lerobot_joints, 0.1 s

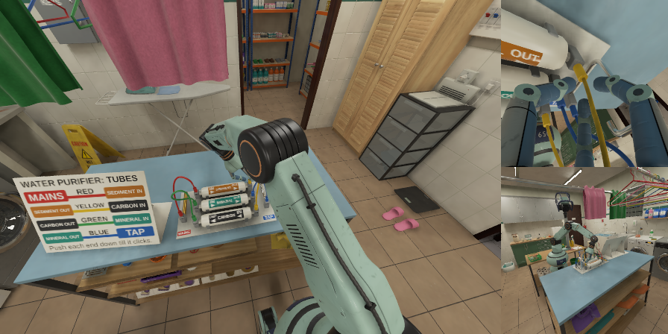R joints -22 45 72 -28 75 122, 544 106 110, -8 -48 -87, 4 -87 48, 26, tips 0 -21 146, 18 11 147, -18 10 146. Torso joints 294. Base. Head -12 46. Camera 50 194 687, 68 -14 -72, -20 -98 0
{"j1.pos": -21.6, "j2.pos": 45.2, "j3.pos": 71.7, "j4.pos": -28.3, "j5.pos": 75.3, "j6.pos": 122.3, "grip.pos": 18, "thumb_x.pos": 0.0, "thumb_y.pos": -20.7, "thumb_z.pos": 146.4, "index_x.pos": 18.2, "index_y.pos": 10.9, "index_z.pos": 146.5, "middle_x.pos": -18.5, "middle_y.pos": 10.3, "middle_z.pos": 146.3, "t1.pos": 293.9, "forward.pos": 0.0, "left.pos": 0.0, "turn_left.pos": 0.0, "pan.pos": -11.5, "tilt.pos": 45.8}

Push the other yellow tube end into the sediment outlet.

{"j1.pos": -22.9, "j2.pos": 45.9, "j3.pos": 69.7, "j4.pos": -27.8, "j5.pos": 77.0, "j6.pos": 122.7, "grip.pos": 19, "thumb_x.pos": 0.0, "thumb_y.pos": -20.5, "thumb_z.pos": 146.6, "index_x.pos": 18.2, "index_y.pos": 11.0, "index_z.pos": 146.5, "middle_x.pos": -18.7, "middle_y.pos": 10.9, "middle_z.pos": 146.5, "t1.pos": 293.9, "forward.pos": -0.2, "left.pos": 0.2, "turn_left.pos": 0.0, "pan.pos": -11.5, "tilt.pos": 45.8}
